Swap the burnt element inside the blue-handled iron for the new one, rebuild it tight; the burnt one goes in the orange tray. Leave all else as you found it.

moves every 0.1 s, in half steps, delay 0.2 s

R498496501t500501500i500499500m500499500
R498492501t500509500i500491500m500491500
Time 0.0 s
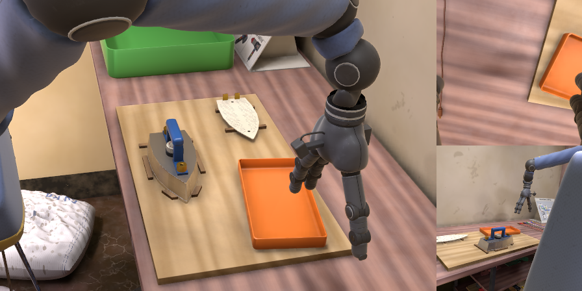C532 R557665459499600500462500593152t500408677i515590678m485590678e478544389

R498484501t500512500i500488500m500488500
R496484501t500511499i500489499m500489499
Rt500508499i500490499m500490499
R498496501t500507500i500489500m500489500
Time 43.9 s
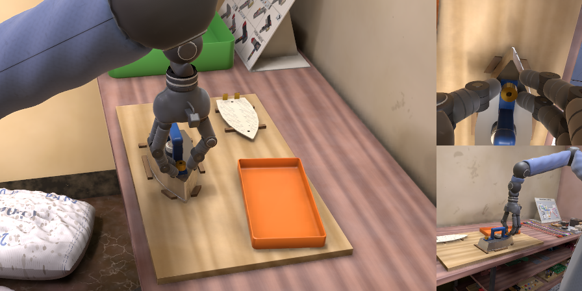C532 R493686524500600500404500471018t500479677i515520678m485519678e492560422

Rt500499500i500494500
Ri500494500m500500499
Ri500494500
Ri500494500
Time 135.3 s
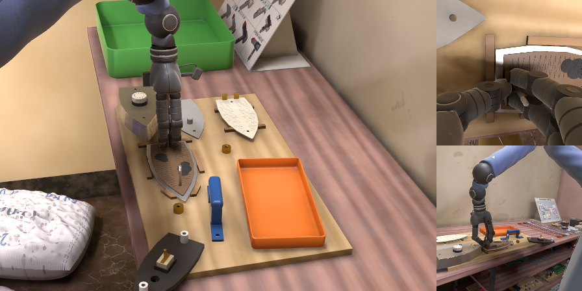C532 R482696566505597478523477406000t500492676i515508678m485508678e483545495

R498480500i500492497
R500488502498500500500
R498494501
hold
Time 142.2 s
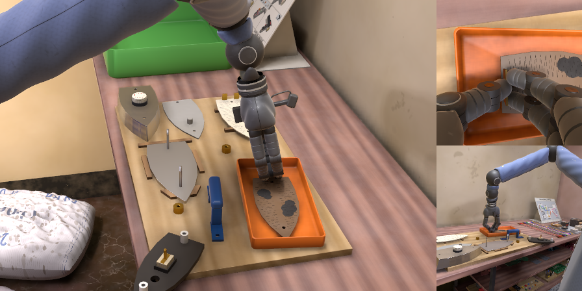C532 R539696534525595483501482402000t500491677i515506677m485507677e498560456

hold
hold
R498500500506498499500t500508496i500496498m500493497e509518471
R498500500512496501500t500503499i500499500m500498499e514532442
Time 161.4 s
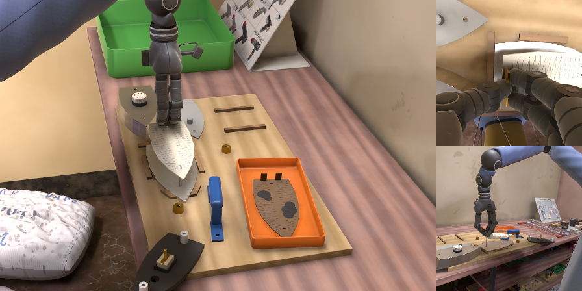C532 R482682565503599487526487404000t500491675i515507678m485507677e491549477

R497506503494500499500
R495506503492500498500
R495508503492500498500
R497508503492500498500
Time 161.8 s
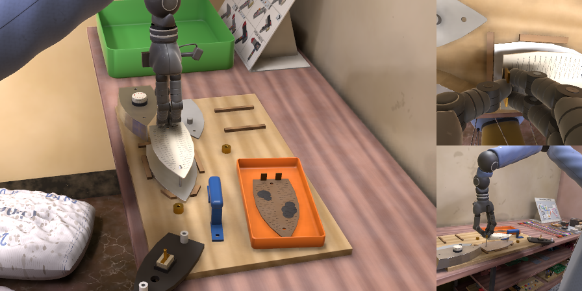C532 R482684565504598483525483405000t500491675i515507678m485507677e490549481

R497504503
hold
hold
hold
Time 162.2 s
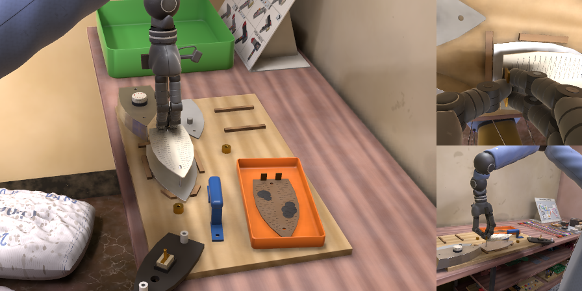C532 R482685566504598479525478406000t500491675i515507678m485507677e490550487

R498500501
R498504501500500498500
R498508500502500499500
R496508499
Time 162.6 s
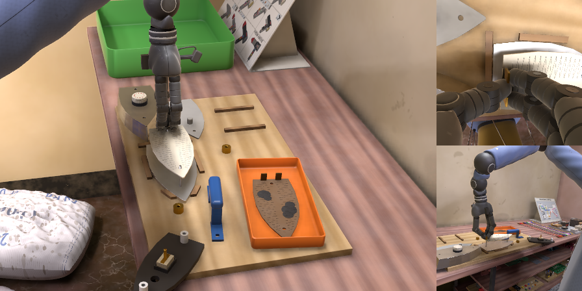C532 R482686566505598479525479406000t500491675i515507678m485507677e490550487

R496508499
R496510501
R498510501
R498510501
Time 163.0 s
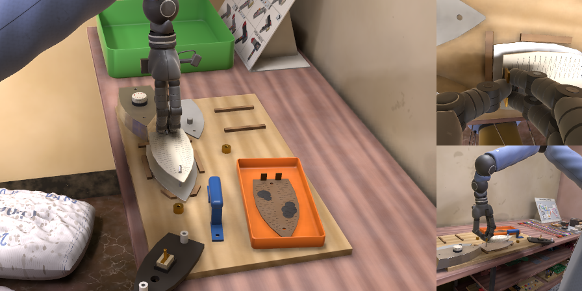C532 R481688565505598480525480405000t500491675i515507678m485507677e491551486

R498508501
R498508501
R498508501
R496510499
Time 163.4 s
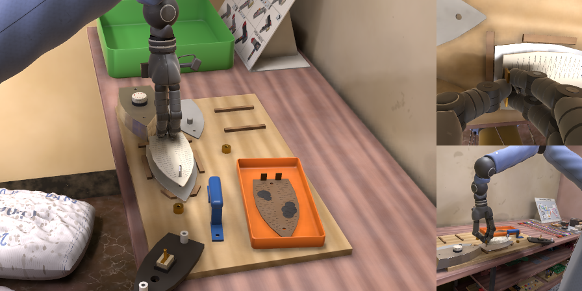C532 R481691566505598480525480405000t500491675i515507678m485507677e492553487

R496510499
R498510501
R498508501
R498508501
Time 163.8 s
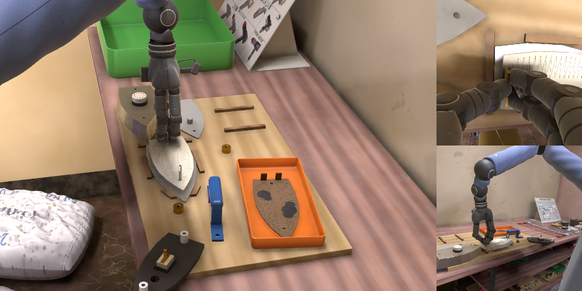C532 R481693565505598480525480405000t500491675i515507678m485507677e493554487

R498508500e502504500
R498510500
R498506501
hold
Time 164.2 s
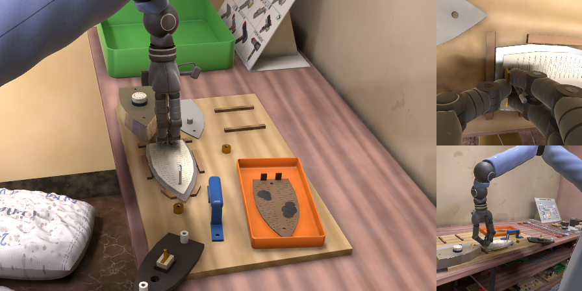C532 R482696565505598480525480405000t500491675i515507678m485507677e493556488

hold
hold
R498498500508500502500t500505498i500496498m500497498
R498500500514500503500t500501500i500499500m500499500
R499502498518500504500t500498500i500502500m500502500
